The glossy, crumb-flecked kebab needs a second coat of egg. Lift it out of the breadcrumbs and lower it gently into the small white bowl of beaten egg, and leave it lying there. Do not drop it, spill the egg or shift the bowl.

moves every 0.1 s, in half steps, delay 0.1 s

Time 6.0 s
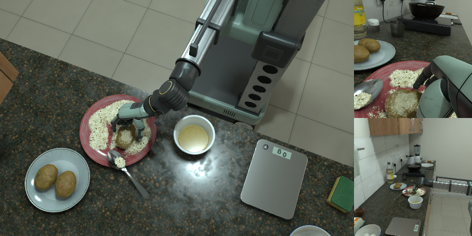C569 R460759335477587457406492534047t516504625i515588625m506543574r490540566e509720374

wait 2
R498498501t500503500i500496500
R498500501499500498500t500506500i500492500
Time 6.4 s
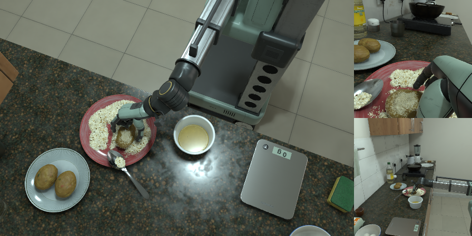C569 R460759335477587457406492534047t516504625i515588625m506543574r490540567e509720373

R497502500t500509500i500489500
R497502500t500511500i500495500
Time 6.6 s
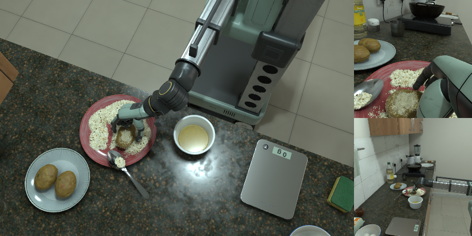C569 R460759335477587457406493534040t516508625i515583625m506543574r490540567e509720373

R497502500t500503500i500495500
Rt500502500
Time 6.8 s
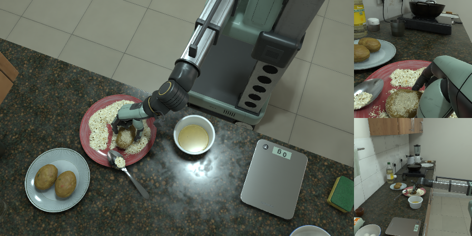C569 R460760334478587456406493534034t516513625i515580625m506543574r490540567e509720373

Rt500502500
R498500501
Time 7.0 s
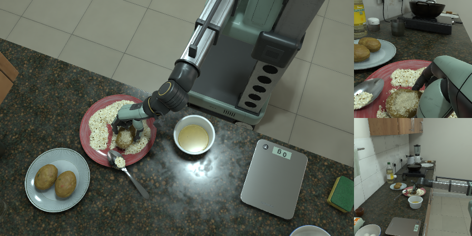C569 R460760334478587456406493534034t516513625i515579625m506543574r490540567e509721373

Rt500504500
Rt500505500
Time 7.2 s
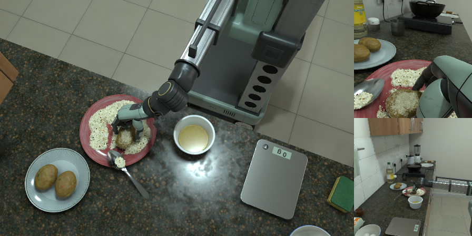C569 R460760334478587456406493534033t516513625i515579625m506543574r490540567e509721373

Rt500501500i500499500
Rt499505499i500494499m500500499r500500499
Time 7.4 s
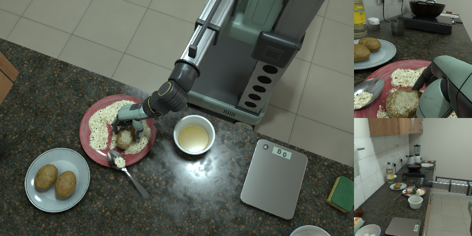C569 R460760334478587456406493534032t516514625i515579625m506543574r490540567e509721373

Rt500510499i501489499m500500497r500500497
R500492503
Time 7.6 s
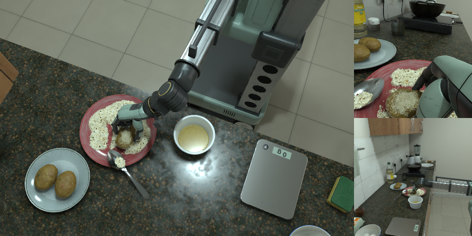C569 R460760334478587456406493534031t515514624i515578625m506544574r490540566e509721373

R501480502m500500497r500500497
R504460502m500500497r500500497
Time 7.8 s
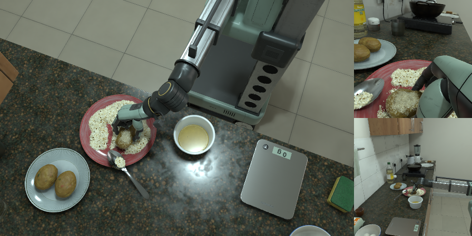C569 R460760334478587456406493534028t516516624i516576625m506544572r490540564e509720373

R511438502m500500497r500500497
R522420504503494500500i500493499m500500497r500500497
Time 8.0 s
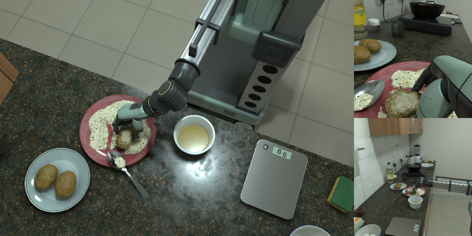C569 R461757334478587456406493534028t515517625i516575625m506544570r490540562e509716373

R537410503506484501500m500500497r500500497
R547416503508472501500m500500497r500501498
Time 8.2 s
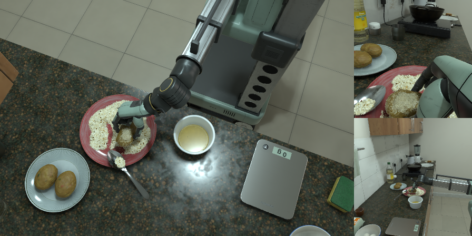C569 R463750334478588457406493533028t515517625i515575625m506544568r490540560e511710374

R554426503510462503500m500501498
R558440502510456503500r500501499
